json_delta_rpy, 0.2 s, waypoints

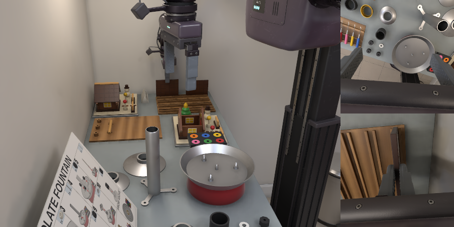R 196 -650 105, 0 1 -100, -26 -97 0, 7. L 474 169 427, 0 0 -100, 0 -100 0, 110. Base. Camera 741 804 665, -32 -84 -43, -93 36 0

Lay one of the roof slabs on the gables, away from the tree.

{"right": {"position": {"x": 1.7, "y": 18.4, "z": 22.8}, "rotation": {"roll": 0.9, "pitch": -0.5, "yaw": 0.0}, "grip": 0.04}, "left": {"position": {"x": -0.6, "y": 0.7, "z": 0.2}, "rotation": {"roll": -0.1, "pitch": 0.0, "yaw": 0.0}}, "base": {"forward": 0.2, "left": 0.0, "turn_left": 0.0}}
